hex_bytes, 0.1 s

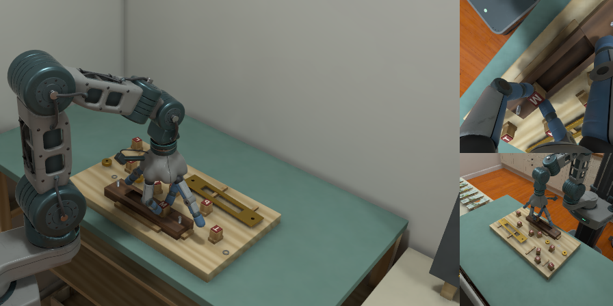R -75 869 1132, 3 100 4, 61 -5 79, 20, tips 0 -20 158, 116 0 145, 0 19 158, -116 0 145. Camera 956, 5 53 85, 100 -10 0

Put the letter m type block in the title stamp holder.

7FB80D8088298017FFF7C800800800800800800800800800800800800
